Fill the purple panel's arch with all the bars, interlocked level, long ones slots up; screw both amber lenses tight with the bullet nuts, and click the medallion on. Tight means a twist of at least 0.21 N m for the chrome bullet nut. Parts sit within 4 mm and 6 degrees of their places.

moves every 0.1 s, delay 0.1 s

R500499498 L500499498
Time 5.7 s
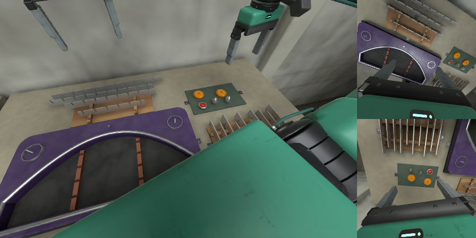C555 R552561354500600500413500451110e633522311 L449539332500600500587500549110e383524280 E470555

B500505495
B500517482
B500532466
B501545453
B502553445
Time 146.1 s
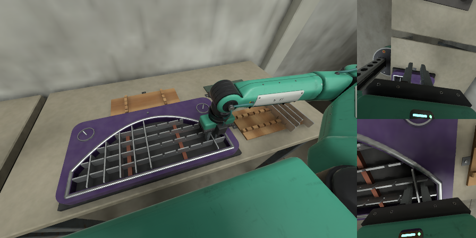C550 R532617322500600500596500529022e625558327 L357563283500600500471500596022e339545200 E483550

hold
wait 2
R501492499
R501483500
R505473501
R511468504
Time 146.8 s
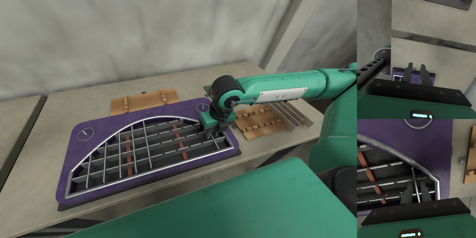C550 R533611323500600500596500529022e626555326 L357563283500600500471500596022e340545200 E483550

R524477512
R538489520
R550496526
R557499530
R560500532
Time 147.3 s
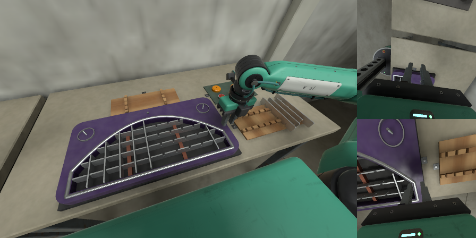C550 R554604334500600500596501529022e642555305 L357563283500600501471500596022e339545200 E483550

R560500533
R560499533
R560499533
R560499533
R559499533501500500500
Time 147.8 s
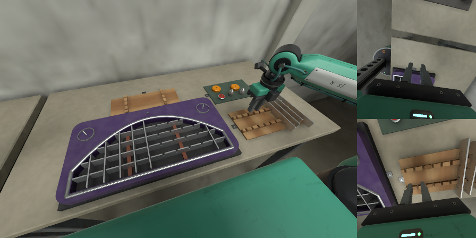C550 R587604352500600499596501529022e651557286 L357563284500600501471500596022e339545200 E483550

R558500532
R554500529
R544501524
R533503519
R519508512
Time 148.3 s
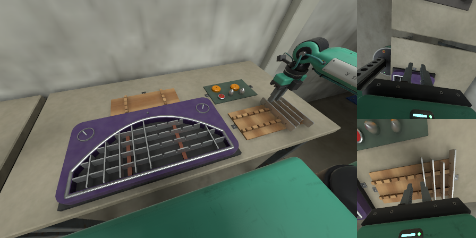C550 R613605365499600499596501529022e653557282 L357563284500600501471500596022e339545200 E483550

R509511506
R503510501
R500506499
R499502499
hold
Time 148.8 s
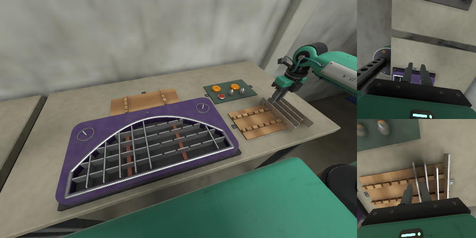C550 R615610367500600500596500529022e653557282 L357563284500600500471500596022e339545200 E483550

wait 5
R499499499
hold
hold
hold
R500506499
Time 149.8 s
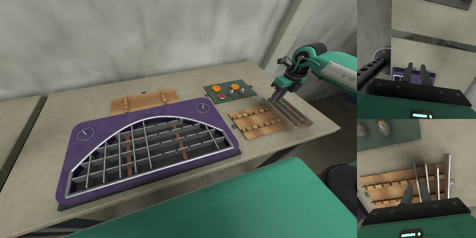C550 R615610367500600500596500529022e653557282 L357563284500600500471500596022e339545200 E483550

R501512499501501500500
R501516499
R501518499
R500516499
R500512500
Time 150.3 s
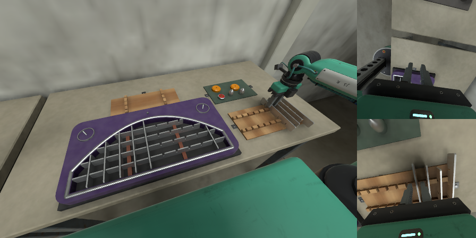C550 R615618367500600500596500528022e653557282 L357563284500600500471500596022e339545200 E483550

R500507500
R500503499
hold
hold
R500499499500500500478
hold
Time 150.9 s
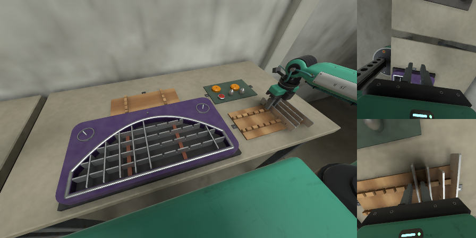C550 R615620367500600501596500528021e653557282 L357563284500600500471500596022e339545200 E483550

hold
hold
hold
hold
R499496499
R499491499500500500500
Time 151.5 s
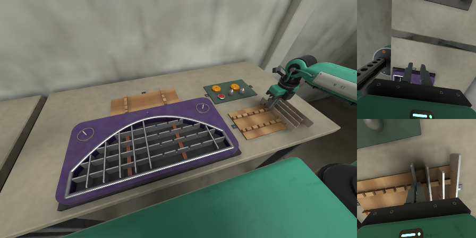C550 R615620367500600501596499529003e653557282 L357563284500600500471500596022e339545200 E483550

R500480499
R499469498
R496463497
R491462496
R480470493
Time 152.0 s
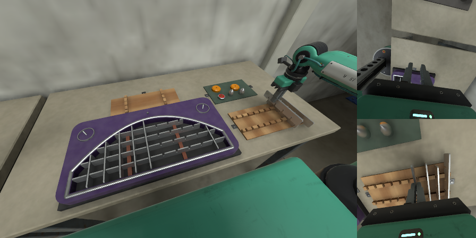C550 R614607366500600501596500528003e653557282 L357563284500600500471500596022e339545200 E483550

R468481489
R458490486
R452496485
R449499484
R448499483
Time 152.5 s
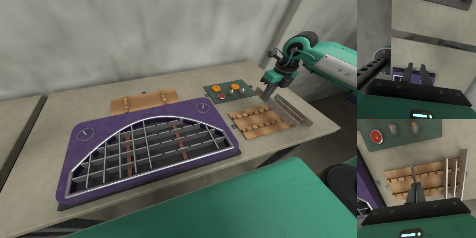C550 R591600360500600501596499528003e650557289 L357563284500600500471500596022e339545200 E483550

R448499483
R448500483e485498531 Le500500501
R448500484
R449498484
R449499483
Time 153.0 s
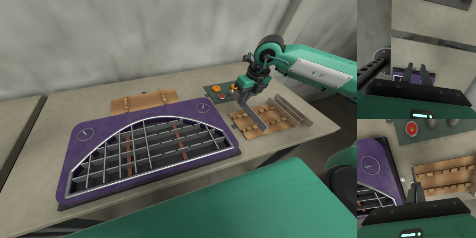C550 R562600352500600501596500528003e642557306 L357563284500600500471500596022e339545200 E483550

R449499484
R448499484
R448499483e464497540 Le500499500
R449499483499500500500e461497539
R449499484e457498538
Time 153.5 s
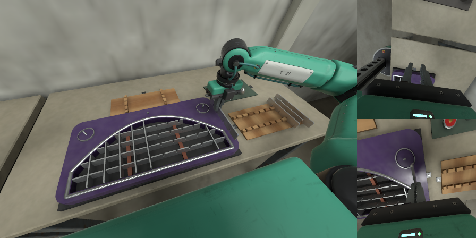C550 R534599344500600501596499528003e624556327 L357563283500600500471500596022e339545200 E483550

R449499484e452498536
R449499484e451498533
R449499484e448499530
R450499484e447497526
R454499485
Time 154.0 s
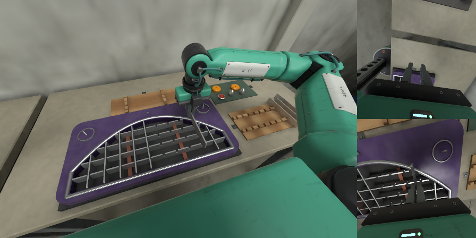C550 R508600337501600500596499528003e603555342 L357563283500600500471500596022e340545199 E483550

R459500487
R469503490
R480508493
R491511496
R497513498
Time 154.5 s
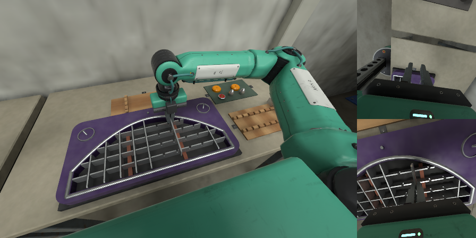C550 R491603332501600501596499528003e581556350 L358563283500600501471500596022e340545199 E483550

R500509499
R501505499
hold
hold
hold
